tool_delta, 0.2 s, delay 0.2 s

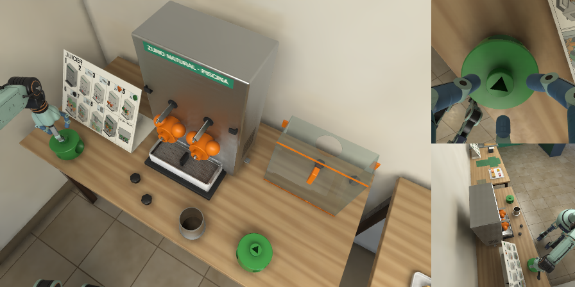R -611 974 666, 1 100 -1, 100 -1 -1, 59, tips 0 -37 147, 32 19 147, -33 19 147. Base. Camera 1095, 2 84 54, 100 -2 0

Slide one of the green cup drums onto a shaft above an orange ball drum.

R496499513500500500501t500500500i500500500m499500500 B500500500
